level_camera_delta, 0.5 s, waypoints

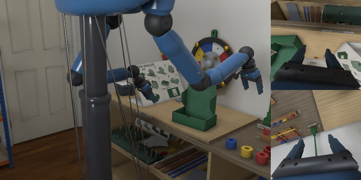R 639 438 1474, 35 91 21, -48 -1 88, 82. L 93 542 1630, 48 83 29, -50 0 86, 66. Base. Camera 685, 0 29 96, 100 0 0

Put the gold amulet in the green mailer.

R504499501500496496500 L500500500500500500500 B500500500
